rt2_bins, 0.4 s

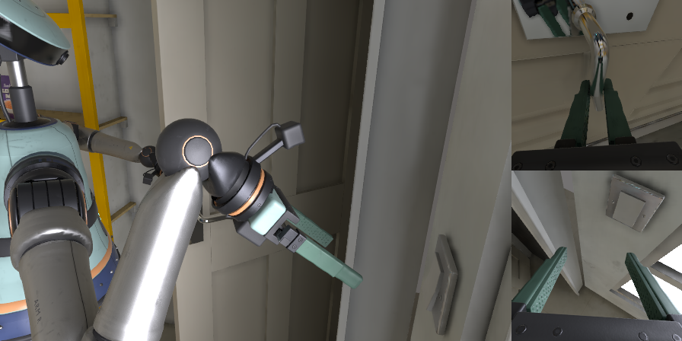R 356 -518 1209, 73 -23 -64, -30 -95 0, 80. L 442 122 1013, 44 -83 -35, -20 29 -94, 16. Camera 58 -837 1483, 46 81 -35, 87 -49 1

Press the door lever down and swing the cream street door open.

0 128 128 128 128 128 128 0 139 188 128 128 114 136 255
